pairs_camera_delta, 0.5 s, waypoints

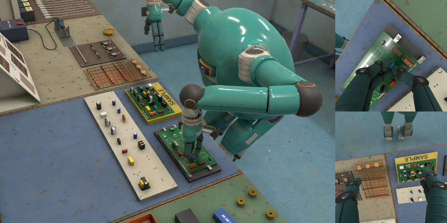R -59 -286 1385, -5 79 61, 37 59 -72, 126, tips 0 -75 146, 12 74 147, -12 74 147. L 79 136 1127, 5 76 65, -43 61 -67, 0, tips 0 9 145, 12 -8 147, -12 -3 146. Base. Camera 834, 5 -79 -61

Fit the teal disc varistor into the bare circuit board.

R: position x=+0 y=+0 z=+0 | L: position x=+0 y=+2 z=+2 thumb thumb_x=+0 thumb_y=-2 thumb_z=-1 index index_x=+0 index_y=+3 index_z=-1 middle middle_x=+0 middle_y=+0 middle_z=+0 | base forward=+0 left=+0 turn_left=+0.0
